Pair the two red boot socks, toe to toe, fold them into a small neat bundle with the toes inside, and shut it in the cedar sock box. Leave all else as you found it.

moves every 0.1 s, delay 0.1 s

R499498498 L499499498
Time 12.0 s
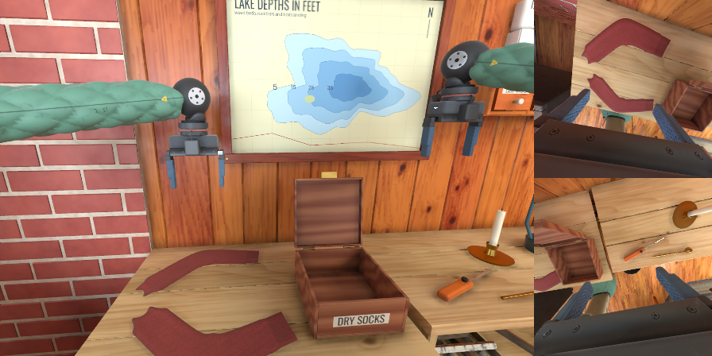C514 R615521394500600500599500513110e669504285 L455541391500600500599500513110e357506313 E493514

E503510
E511531
E518554
E521561
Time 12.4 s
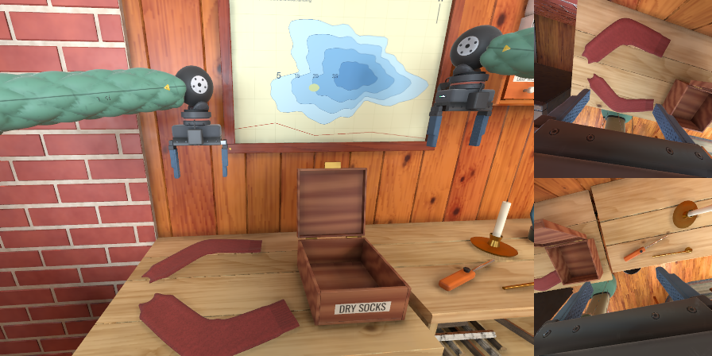C518 R618520391500600500599500511110e671502281 L458539392500600500599500511110e359504316 E494517

E516547
hold
hold
hold
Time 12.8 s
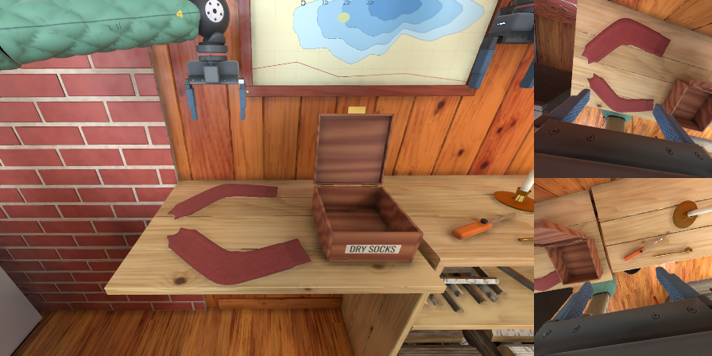C529 R629515383500600500600500504110e674498271 L469535395500600500600500504110e365500326 E498528

hold
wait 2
R488502498501502499500e498503510 L496502499500497500497
R476505496501505499493e499509515 L494506499500493500493
R461509494502507499500e499512520 L491509499500490500500
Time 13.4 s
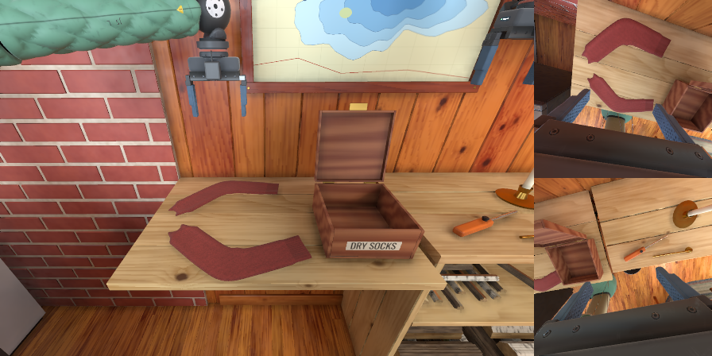C529 R628516383501600500600499503110e674499271 L469535395500600500600500506108e365500326 E498529

R450513493502509499488 L489511499500488500494
R443516492503511499500 L487514498500486500500
R439516492503512498495e485484517 L485516498500484499493
R438516491503513498500e481479519 L485517498501482499500
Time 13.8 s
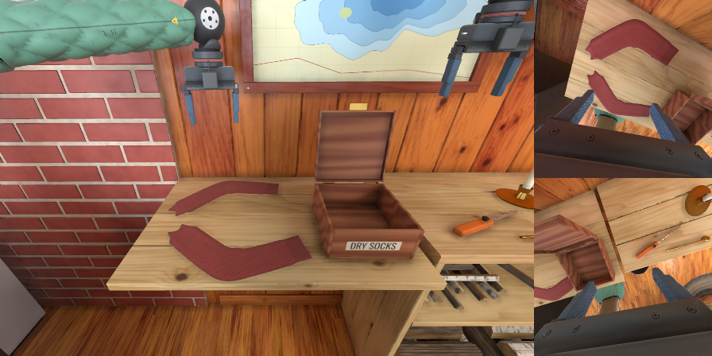C529 R608522381503600503599498490098e673501276 L465541395499600500597501523097e361502324 E498529

R436517491503513499494e478477521 L484519498501480500493
R438517491503512499500e479488529 L484519498500480500500
R438518492502512499495e477491534 L485519498500481500493
R438518492502512499500e471484533 L484520499500480500500
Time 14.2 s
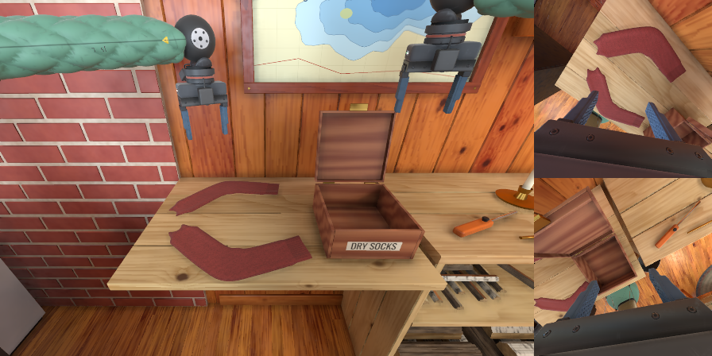C529 R583530378507600507596495471087e666493284 L460549395500600500587500549083e357504321 E498529

R438517492503512499495e466476530 L484519499500480500493
R436517490503513499500e460473531 L483520497500480500500
R436517490503513499494e456473532 L483519497500481500493
R437517491503512499500e452474533 L484520498500481500500
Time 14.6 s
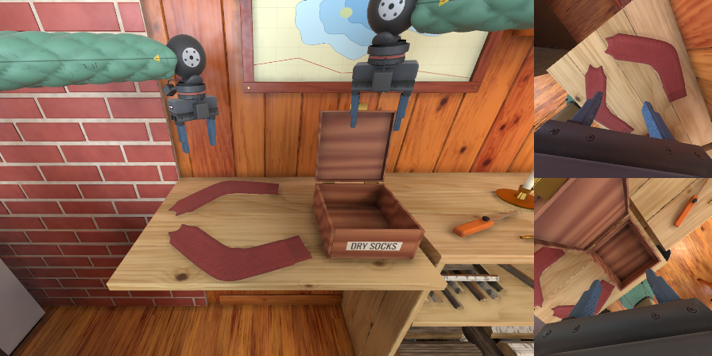C529 R557538375511599509589494454077e653483295 L453558395500600500569500572069e352506318 E498529

R438517493503512499494e448476533 L485519499500480500493
R439519495503513498500e443478534 L485520499500480500500
R441522500504514498493e439481535 L485519499500480500493
R447526510504514499500e438487536 L484519499501481500500
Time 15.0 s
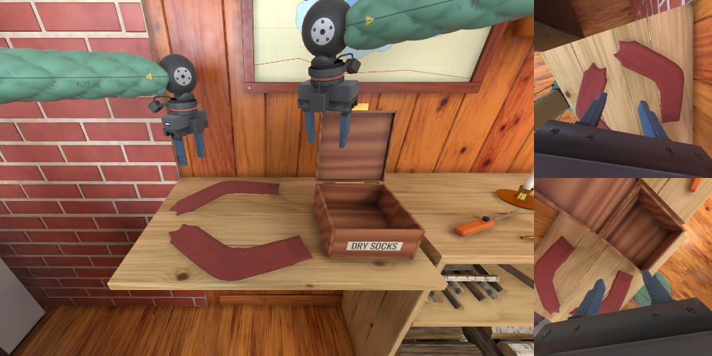C529 R530546372516598510578494438065e632472307 L447567395500600500545500589055e348509315 E498529

R452532521504515499492 L485519498501480500494
R464535534503514499500 L486520498500480500500
R477536544503512499493e452515540 L488520499500480500493e496507500
R490535551503511499500e461519536 L490520500500481500500e497507500
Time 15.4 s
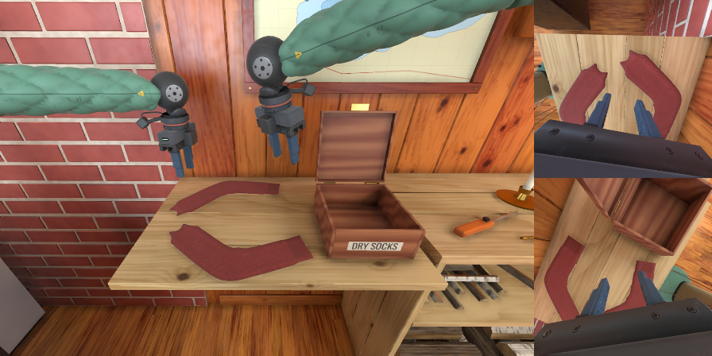C529 R510560381521597511563496423050e608468321 L440576394500600500517500598042e344512313 E498529

R497534554503510499494e466524535 L491520499500481500496e497508501
R502532554503510499500e471528534 L492520499500483500500
R503533554503509499494e471531534 L492522500500484500500
R503535553503509499500e470533533 L493525501500486500500
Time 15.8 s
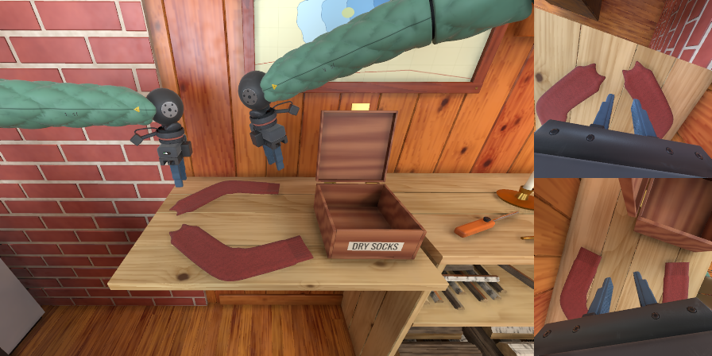C529 R507575402525596511550497413037e594476334 L436586394500600500490500599031e342514311 E498529

R503538549503509498500e473538533 L494527501500488500500
R503539535503507499500e489550534 L497525502501491500500
R504541520502505499500e505559533 L499522502501492501500
R506536509502503500500e506549525 L501519501500494501500
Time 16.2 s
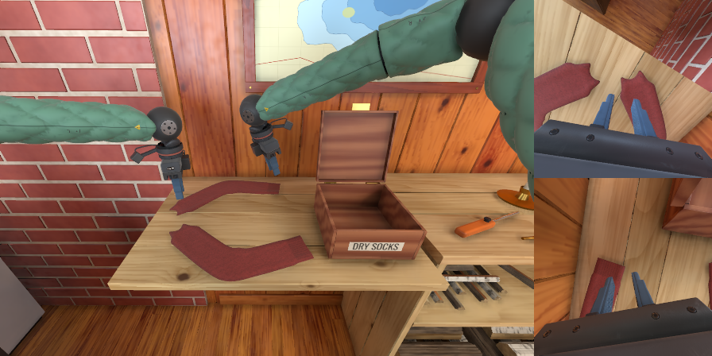C529 R506591422528595510539499408031e587489345 L433597395501600500472500596031e341518311 E498529

R504526502501502500500 L501514501500495500500
R502512499501501500500 L500507500
hold
R501498499
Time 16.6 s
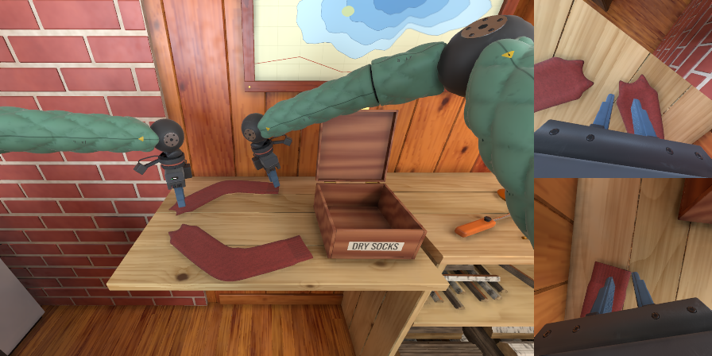C529 R507603424529595511535500406031e588501351 L433604396500600500465500594031e341520312 E498529

R502499499
hold
hold
R502498499
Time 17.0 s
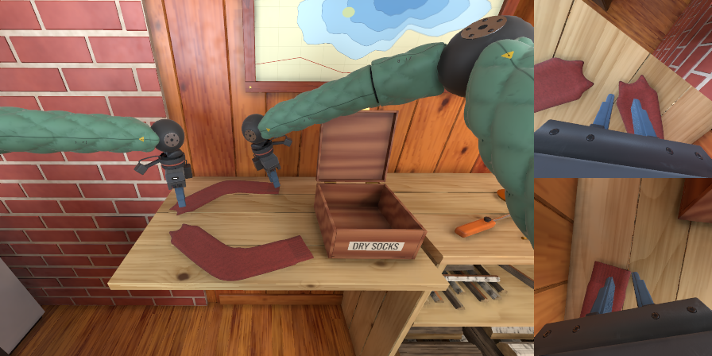C529 R507603424529595511535500406031e589501351 L433604396500600500465500594031e341521313 E498529

R502497498 L502497498
hold
R502498499
hold
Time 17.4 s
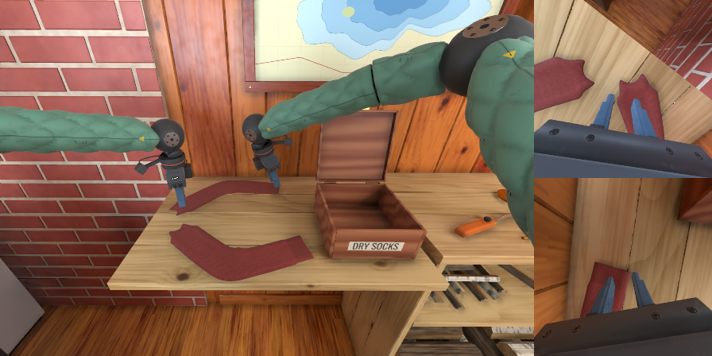C529 R507603424529595511535500406031e589501351 L433604396500600500465500594031e341520313 E498529

hold
R501507500 L502506502
R501514502500501500500 L503513504500499501500
R501517502 L502517504
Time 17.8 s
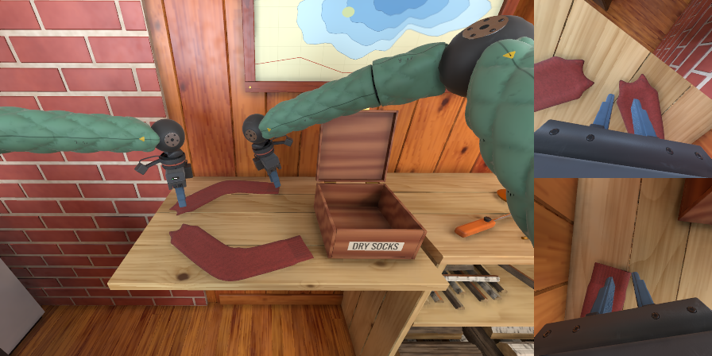C529 R508604424529595511535500406031e589501351 L433605397500600500465500594031e342521313 E498529

R501515501 L502515502
R501513499 L501512500
R501511499500500500489 L501510499500500500489
R500505501 L500505501
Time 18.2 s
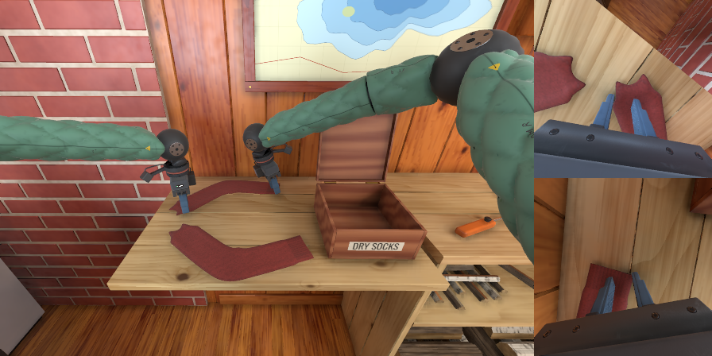C529 R508611425529595510534500406031e588505353 L434612398500600500464500593031e343524315 E498529

R499503503500500500490 L499502503500500500490e506503508
R498503505500500500490 L499502505500500500490
R499503506500500500490 L499502506500500500490
R499503506500500500491 L498502506500500500490
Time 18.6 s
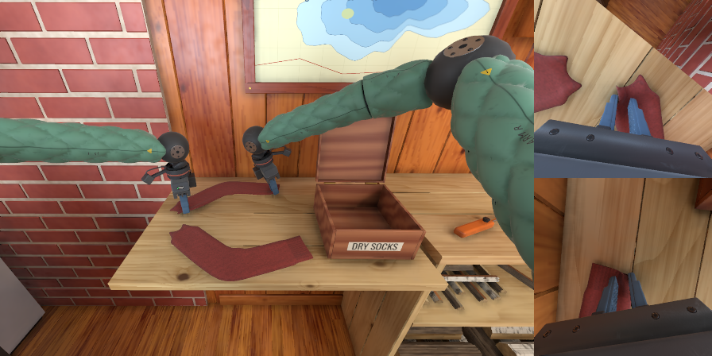C529 R507613427529595511534500406019e586507355 L433613400500600500464500593021e343524317 E498529

R499502504499500500495 L498502505500500500490
R500502502 L499502502499500500495
R501503501500500501495 L500502500499500500495
hold
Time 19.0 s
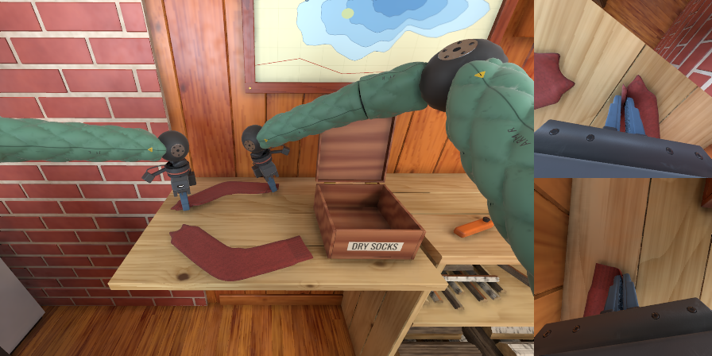C529 R506613429529595510534499406003e585508356 L432613402500600500464500593004e344525318 E498529

hold
L500502499
R501502500500500500490
hold
hold
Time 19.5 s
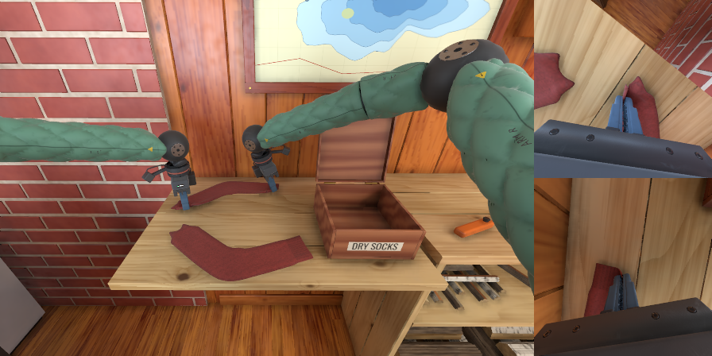C529 R506613429529595510534500406003e586508356 L432613402500600500465500594004e344525318 E498529

hold
R502491497 L500491498500501500500
R502479495 L500478496500502500500
R502465491500501500500e499486494 L501464493500502500500e501488496
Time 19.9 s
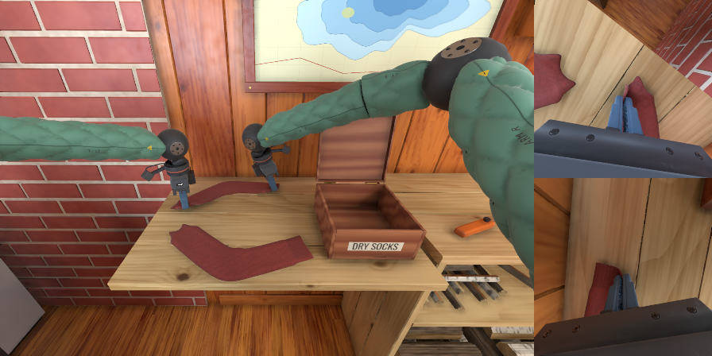C529 R507611428529595510534500406003e586507355 L432611401500600500465500594004e344524317 E498529

R503455484500502500500 L501455490500502500500e500483493
R504452473500504500500 L501453483500504500500
R506454462500506500500 L501455477500506500500
R508460447500509500500e514474482 L501460470500509500500
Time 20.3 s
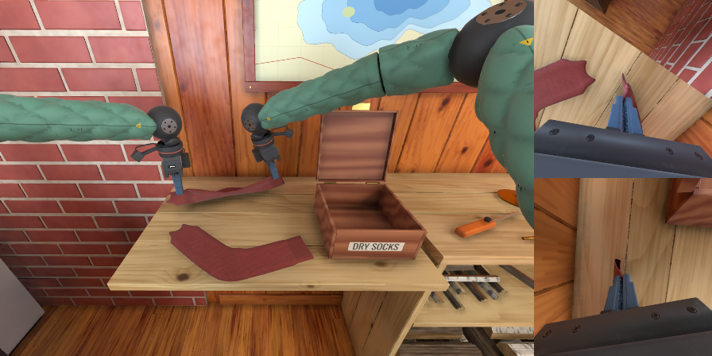C529 R508593420529595509530500405003e590497349 L432593396500600500470500595004e342517311 E498529

R508464434499512500500e517471477 L502463463500511500500
R509468423499513500500e518473476 L502468456500512501500
R508474418499513500500e519475475 L503474452500512501500
R507482418499512500500e515479478 L504482450499511500500
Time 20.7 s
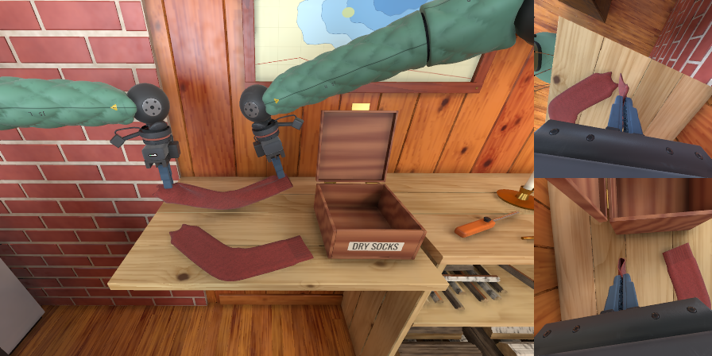C529 R511579392530595505515501401003e600482337 L433579380500600501486499599004e336513302 E498529

R507489419499511500500e513482479 L504489448499510500500
R506497421499510500500e509485482 L505497448499510500500
R505502420499510500500e507487484 L506501447499510500500
R504504419499510500500e503487486 L506503446499509500500
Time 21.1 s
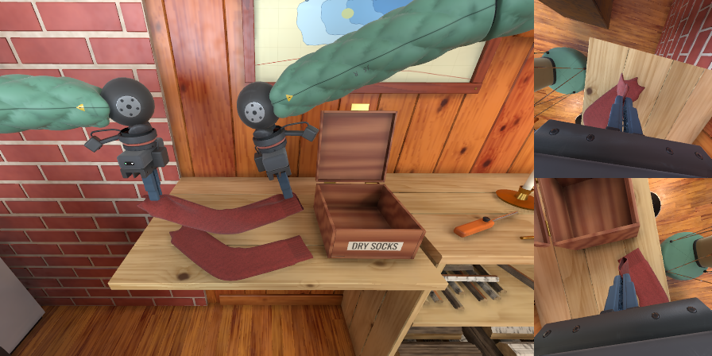C529 R513575359531595501499501400003e607472326 L434576359500600501501499600004e329513292 E498529

R504504421499509500500e500487487 L506504447500509500500
R503507432499508500500e496490492 L505507455500508500500
R503511448498507500500e493495498 L505511467499506500500
R503517476498505500500 L505517487499503500500
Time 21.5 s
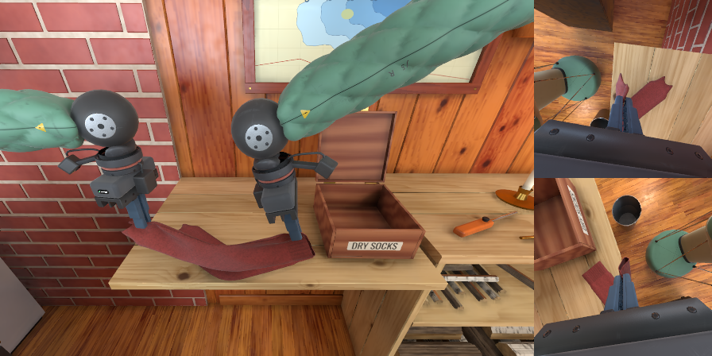C529 R514578329531595497488501401003e608465319 L436578340500600501513499599004e324516285 E498529

R503521502 L505520506
R505519522 L505518523e509503519
R507514532 L506513532e513499523
R508511536 L508510536500500500500e515499526
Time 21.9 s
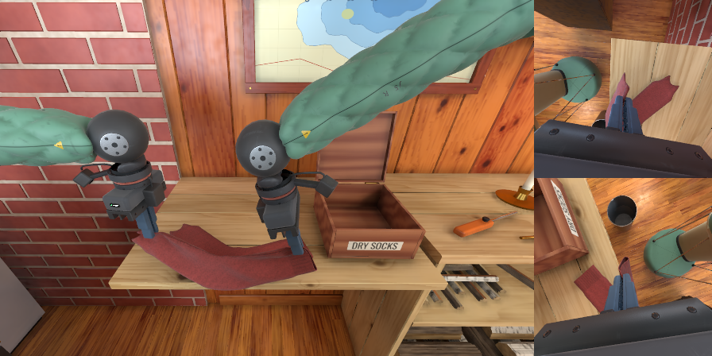C529 R516585332531595494484499401003e607468322 L438586344500600500515500599004e325518288 E498529

R507511536 L508511535e515502527
R506517532 L506516532e514505526
R505522528 L505521528e513507524
R505525524 L504524524e512509522
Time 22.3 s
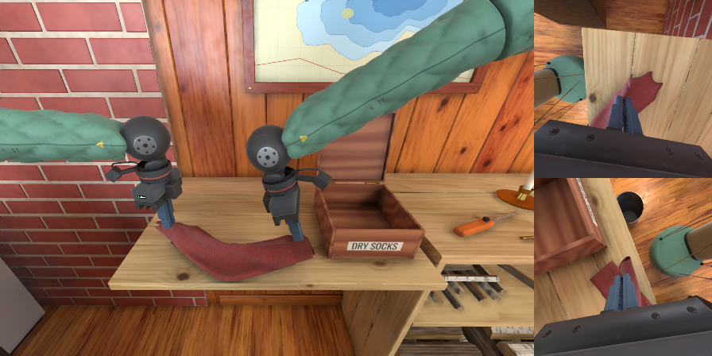C529 R518593346531595494484499401003e608474327 L440593359500600500515500599004e330518298 E498529

R504523520 L504523520
R504521516e502526520 L504521516
R504519512e507533521 L504519513
R504518511e505529519 L504517511
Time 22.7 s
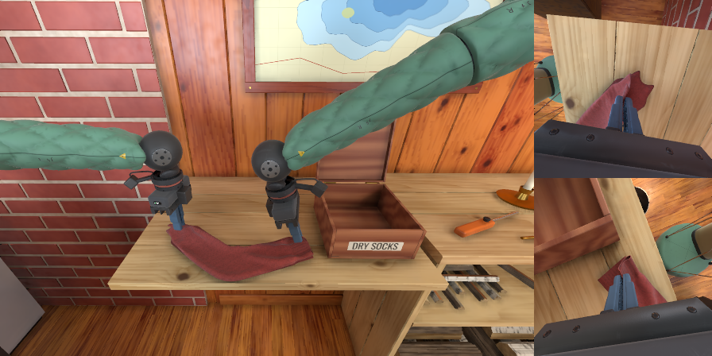C529 R520603355531595494484499401003e608482333 L441603367500600500515500599004e335521305 E498529

R503515509 L503514509
R501509505 L501508505
hold
hold
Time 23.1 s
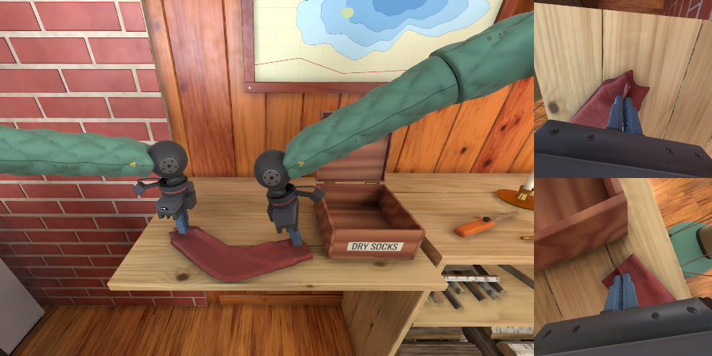C529 R520608358531595495484499401003e608489338 L442609370500600500515500599004e336524308 E498529

hold
hold
hold
hold
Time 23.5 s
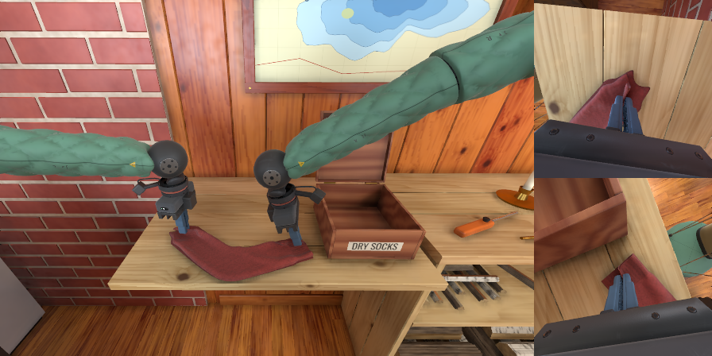C529 R520608358531595495484500401003e609489338 L442609370500600500515500599004e336524308 E498529

R500499499
hold
hold
hold
R501500501500500500510 L502500501500500500509
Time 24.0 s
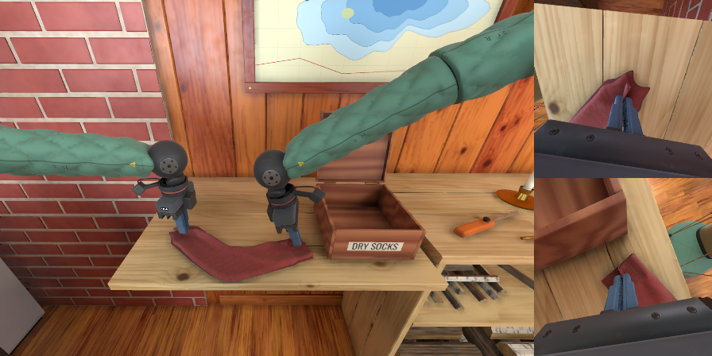C529 R520608358531595495484499401003e608489338 L442609370500600500515500599004e336524308 E498529

R502501503500500500522 L502501503500500500521
R502502504 L501501504
R502502505501500500513 L502501505500500500505
R502501507 L502501507
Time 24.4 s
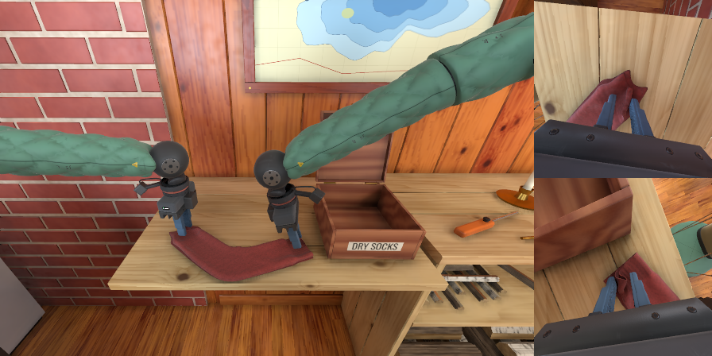C529 R520609360531595495484499401030e608490339 L442610372500600500515500599030e337524309 E498529

R503500510 L503500510
R504499516 L504499517
R505498521e507519508 L505498521
R505494523e512525509 L505494522e514498515
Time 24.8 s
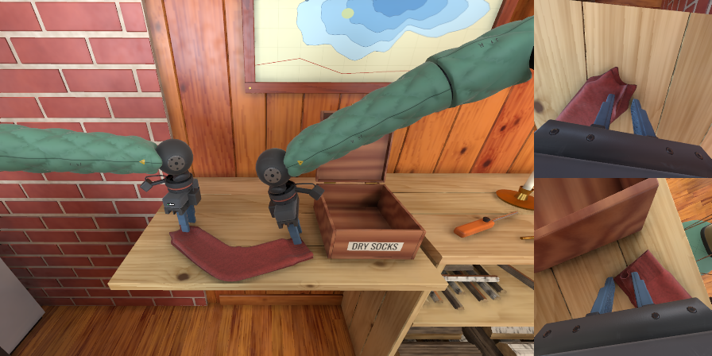C529 R521610365531595495484500401030e609491340 L443611378500600500515500599030e339525312 E498529

R505490520e510518506 L505489520
R503482513e503504501 L503481513
R501477505e501496498 L501478505501501500503
R500472500e501493496 L500481499501506500500
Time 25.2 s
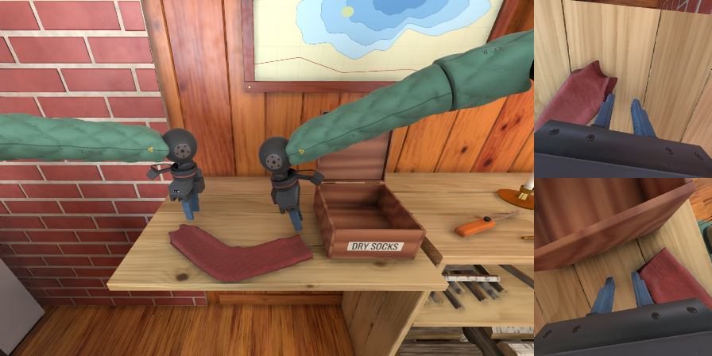C529 R522605372531595495484500401030e613496340 L444605385500600500515500599030e342522315 E498529

R501469499e502492494 L500488497500512500506
R501459499e503488490 L500492496500519499500
R503446500e506482485 L500491495500524498503
R511438498e513480479 L499490493499527498500
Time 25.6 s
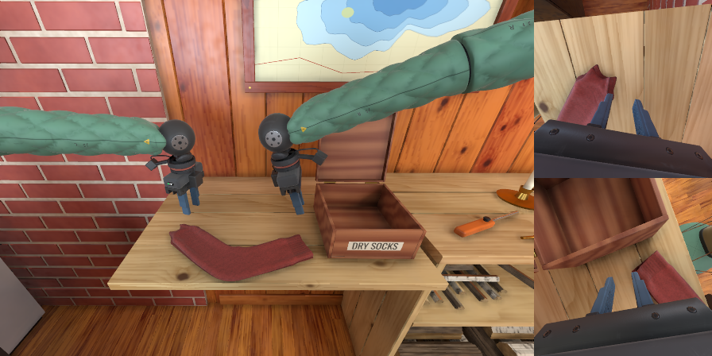C529 R522589373531595495485500401030e615490335 L444601384501600500535500594039e342521314 E498529

R523439496500500501505e523484474 L499490492499528498504
R540451494500500503500e540495469 L500491493500528498500
R553466493500500505506e553508467 L500491493500528498504
R563479492501500506500e561518463 L500493493499529499500
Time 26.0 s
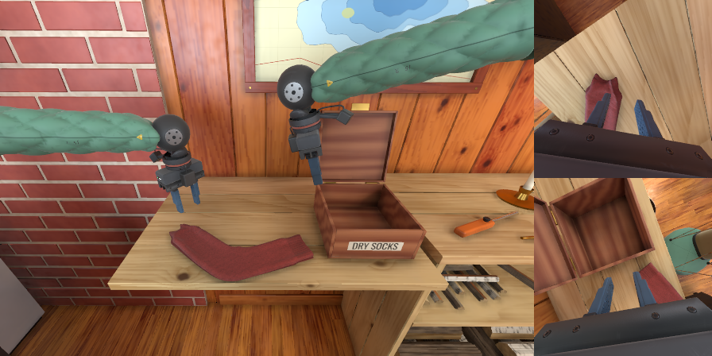C529 R535567372528596496485500401039e627483323 L444597382504600498570498571047e339523312 E498529

R565490491501500506504e559525463 L500495494499528499503
R567495491501500506500e558530460 L498496494500528498500
R566495491500500505504e554533459 L497497493500528498500
R567495490500500505500e551538458 L497498492499528498500
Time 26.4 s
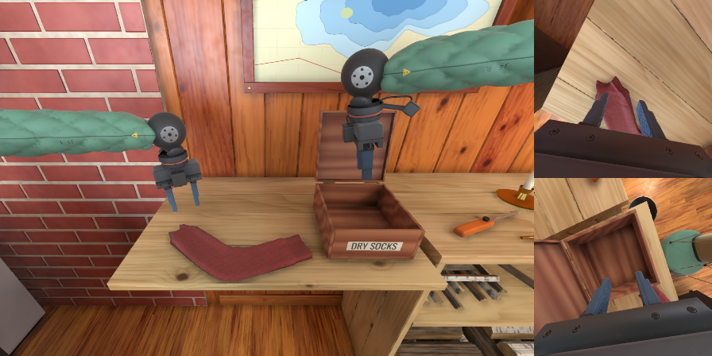C529 R561563368518598497485500401047e654492304 L442596379505600496593497537050e336525310 E498529

R566494490501500505504e547540457 L497498492499528498500
R566495491501500505500e542541457 L497500491500528498500
R565495491501500505504e535542459 L497503490500528498503
R567495491501500505500e531544459 L496506490499529498500
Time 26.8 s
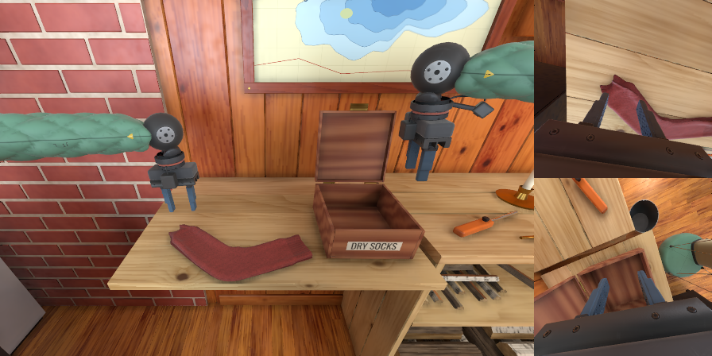C529 R590561365510599498485500401055e675509283 L441596376506600493600494496050e334527309 E498529

R563494491501500504504 L496507491499528498500
R559494492501500504500 L495509491499527498500
R554494493501500504500 L495512491500527498500
R543495494500500503500 L496511492500523499500e500508503
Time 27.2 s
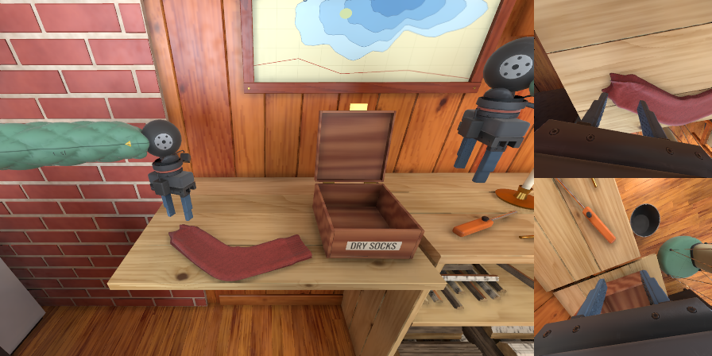C529 R616560362502600500485500401059e688530265 L439600373505599489590491457053e332532308 E498529

R529496496500501501500 L497508494500516499500e501504503
R514496497500500500500 L497504496500509499500
hold
L499499499
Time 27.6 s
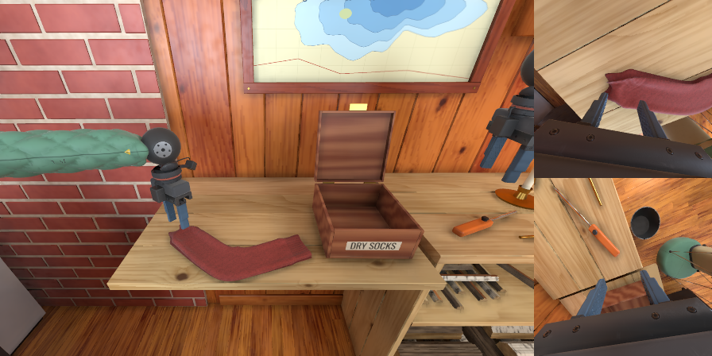C529 R627559360500600500485500401059e691539258 L438603371504599489579490439053e331534308 E498529

hold
hold
hold
R498498499 L498499498
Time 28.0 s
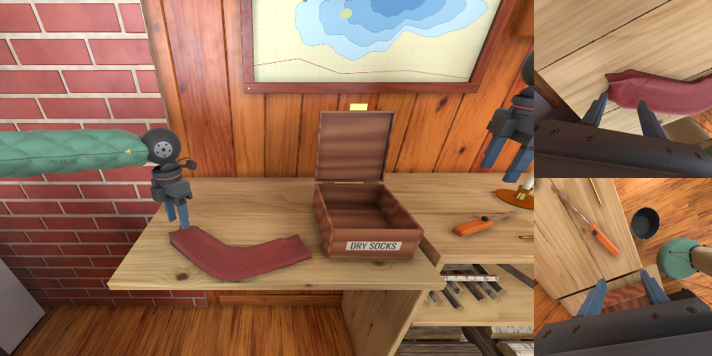C529 R627559360500600500485500401059e691539258 L439603371504599489579490439053e331534308 E498529

R497497499 L497499498
hold
L498499499
hold
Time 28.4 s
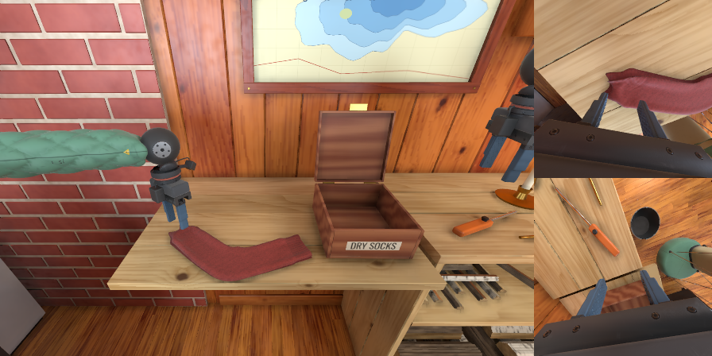C529 R627558361500600500485500401059e691539258 L438603371504599489579490439053e331534307 E498529

hold
L498507498
L496515496499499500500
L496517496
L498514498
